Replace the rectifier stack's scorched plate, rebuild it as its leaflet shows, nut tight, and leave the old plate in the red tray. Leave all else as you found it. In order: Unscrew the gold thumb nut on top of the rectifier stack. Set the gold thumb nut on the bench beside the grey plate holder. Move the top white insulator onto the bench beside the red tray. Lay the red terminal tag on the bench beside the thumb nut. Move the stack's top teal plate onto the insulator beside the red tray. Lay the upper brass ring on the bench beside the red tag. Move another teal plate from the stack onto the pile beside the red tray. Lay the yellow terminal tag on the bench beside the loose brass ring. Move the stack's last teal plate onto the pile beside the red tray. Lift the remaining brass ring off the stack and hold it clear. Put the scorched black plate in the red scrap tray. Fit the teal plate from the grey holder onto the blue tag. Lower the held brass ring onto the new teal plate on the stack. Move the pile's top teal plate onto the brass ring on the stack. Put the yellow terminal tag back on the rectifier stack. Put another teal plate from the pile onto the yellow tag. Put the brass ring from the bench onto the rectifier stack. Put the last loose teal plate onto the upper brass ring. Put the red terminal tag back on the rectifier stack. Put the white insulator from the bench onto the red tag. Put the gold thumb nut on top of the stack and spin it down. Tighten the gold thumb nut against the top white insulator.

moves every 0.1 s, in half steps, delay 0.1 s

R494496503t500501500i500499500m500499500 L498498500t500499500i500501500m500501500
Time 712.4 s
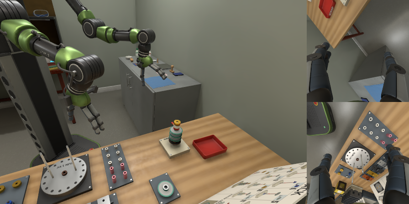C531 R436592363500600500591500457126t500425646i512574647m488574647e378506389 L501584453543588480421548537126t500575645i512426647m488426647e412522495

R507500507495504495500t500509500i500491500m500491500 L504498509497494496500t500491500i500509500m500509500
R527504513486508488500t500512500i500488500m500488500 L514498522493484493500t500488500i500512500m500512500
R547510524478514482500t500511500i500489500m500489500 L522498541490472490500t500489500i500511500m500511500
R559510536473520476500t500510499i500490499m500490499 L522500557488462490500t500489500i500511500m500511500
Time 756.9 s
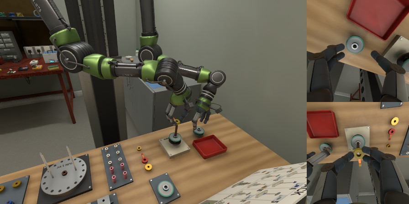C531 R528597380500600500409500458019t500482646i512518647m488518646e428538394 L561619402500600500428500431064t500541646i512461647m488460647e496546446

R412484508 L420386449500516500500
R394520509 L413390445500518502500
R388554510 L403406438500520502500
R392576509 L396428433500522502500
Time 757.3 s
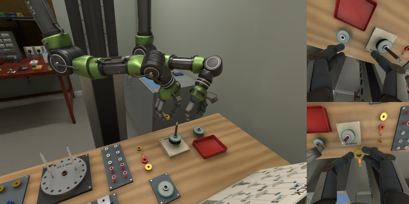C531 R514595381500600500409500458019t500482646i512518647m488518646e417542396 L549601393500600500422500438064t500541646i512461647m488460647e489547450

R398590510 L394462432500522500500
R400594510 L399496435500520500500
R400596508 L422542451498516502500
R402596508 L450580470498510502500
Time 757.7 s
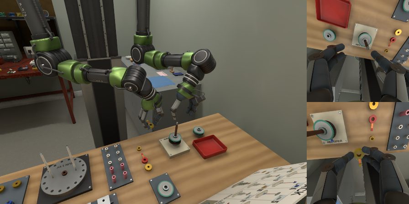C531 R498609382500600500409500458019t500482646i512518647m488518646e401546400 L532596382501600501415501448064t500541646i512461647m488460647e487546453

R412598508 L475612486
R428596507 L489626496
R452592505 L496612499
R474584505 L498586502
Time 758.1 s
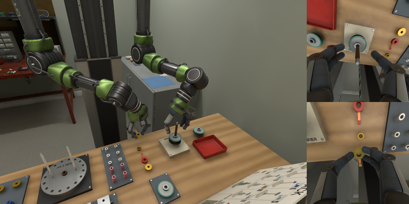C531 R484625383500600500409500458019t500482646i512518647m488518646e390547403 L528613379500600501413500450064t500541646i512461647m488460647e487546453

R488564502 L498550502
R496544503
R496524503
L498500502
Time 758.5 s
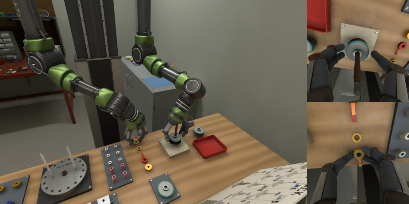C531 R482635384500600500409500458019t500482646i512518647m488518646e391547403 L528622379500600500413500450064t500541646i512461647m488460647e488546452

hold
R498500500
hold
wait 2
Rt500504498m500497499 L498500500500498500500t500496500i500504500m500504500
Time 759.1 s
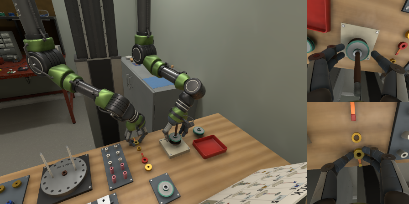C531 R482636384500600500409500458019t500482646i512518647m488518646e391547403 L528622380500600500413500450064t500541646i512461647m488460647e488546452

R498498500t500501500i500498500m500499500 Lt500495500i500505500m500505500
Rt500499500i500501500m500501500 Lt500495500
Rt500498500i500502500m500502500 L498498500500502498500t500495500i500505500m500505500
R498498502t500497500i500504500m500504500 Lt500495500i500505500m500505500
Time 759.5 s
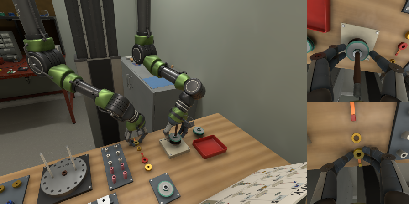C531 R482636384500600500409500458021t500481646i512519647m488519647e391547403 L528622379500600500414500450055t500536646i512465647m488464647e488546452

Rt500497500i500504500m500504500 L498496502t500499500i500505500m500505500
Rt500497500m500502500 L498482502t500498500i500501500m500502500
R500494502 L498460502t500494499i500503499m500503499
R498480500 L498426500m500503499
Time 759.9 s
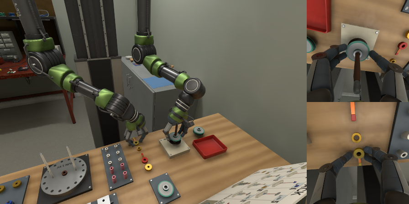C531 R482636384500600500409500458028t500478646i512522647m488523647e391547403 L528621379500600500413500450053t500536646i512467647m488466647e488546452

R500462500i500500499 L498396502t500493499i500504499m500504499
R512434500i500499499 L498378502m500505499
R528408499 L503376506i500505499
R552394497 L521400516500496502500
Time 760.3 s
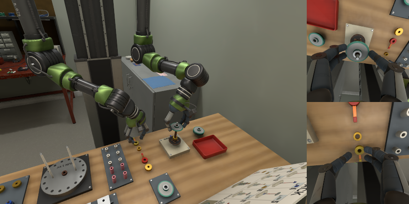C531 R483629383500600500409500458028t500477646i512522647m488523647e390547403 L528604379501600500413500450051t500534646i512466646m488466647e486546454

R570388495 L545432533500490502500
R582390495 L572476550500484500500
R590390494 L589514563500480500500
R593392495 L596548568500480500500
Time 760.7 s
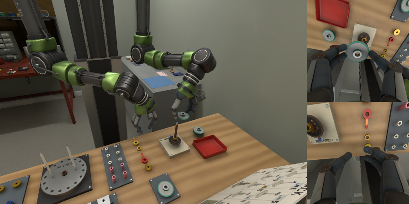C531 R495611382500600500409500458028t500477646i512522646m488523647e395546401 L536594385500600499416500446051t500534646i512467646m488466647e487546452

R599398494 L596570570502480500500
R608420493 L594582568502480498500
R616446491 L591586565502480498500
R614482492 L582588560500482498500
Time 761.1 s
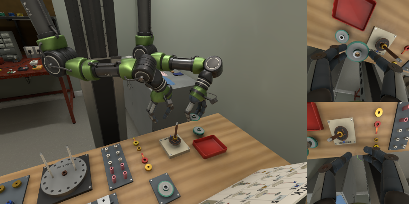C531 R512596381500600500409500458028t500477646i512522646m488523647e410544398 L552606395499600500423499436051t500534646i512467646m488466647e489547449

R603516494 L570590552500484498500
R570556495 L545590537
R538588497 L524584520502494498500
R512614500 L508566509
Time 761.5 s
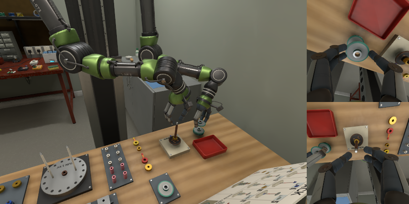C531 R528600380499600500409499458028t500477646i512522646m488523647e427539394 L563621403499600499428499430051t500534646i512467646m488466647e496546446

R500620500 L499546504
R494604501 L496526501
R496578501
R496546501
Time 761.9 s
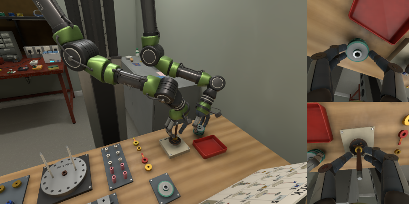C531 R529618380499600500409500458028t500477646i512522646m488523647e432536392 L563628404500600500429500430051t500534646i512467646m488466647e499546446

hold
R496506501
hold
hold
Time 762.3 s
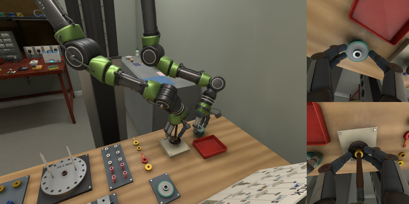C531 R529623380500600500409500458028t500477646i512522646m488523647e434535392 L564629404500600500429500430051t500534646i512467646m488466647e499546445

hold
R498500502500498500500t500506500i500495500m500495500 Lt500497500i500502500m500503500
R498500502500496498500 L498496502t500499500i500501500m500501500
R498498502500498498500t500506500m500495500 Lt500502500i500498500m500498500
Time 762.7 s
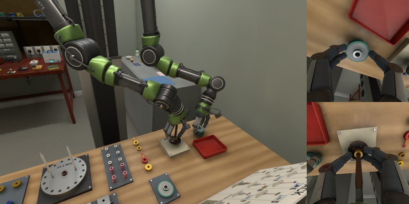C531 R528623380500600500409500458024t500479646i512520646m488521647e434535392 L563629404500600500429500430052t500535646i512467646m488466647e499546445

Rt500506500i500495500m500495500 Lt500503500i500497500m500497500
R498498500500502500500t500506500i500495500m500495500 Lt500504500i500496500m500496500
Rt500506500m500495500 Lt500505500i500495500m500495500
Rt500502499i500499500m500499500 L498498500
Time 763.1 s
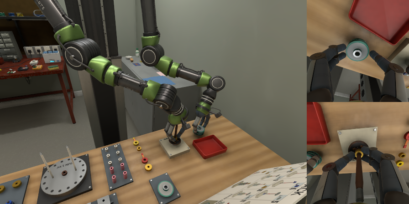C531 R529623380500600500409500458014t500485646i512516647m488516647e434535392 L563629404500600500429500430058t500538646i512464646m488463647e499546446

R496496501t500505498i500497499m500497499
R496484501t500508496i500494498m500495498 Lm500499500
R496466501t500510496i500493497m500493497 L498496500
R496432501
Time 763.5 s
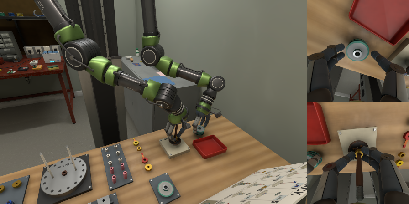C531 R529622380500600500409500458012t500486646i512515647m488515647e434535392 L564629404500600500429500430064t500541646i512461646m488460647e499546445

R496402501t500510496i500492497m500493497 L496494501
R496380501i500493498m500493498 L496480501
R496374501 L496464499
R486386499 L487436494498502498500
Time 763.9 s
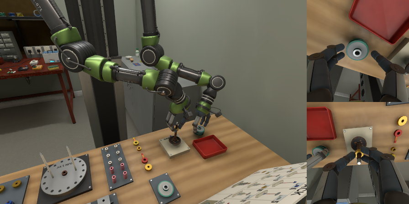C531 R529606380501600500409501458012t500486646i512515647m488515646e429537393 L563627404500600500429500430064t500541646i512460646m488460647e498546446

R471406495 L473414487496504499500
R441438488 L453400474493510497500
R413468481 L434396463491514494500
R388488476 L419398456490516492500
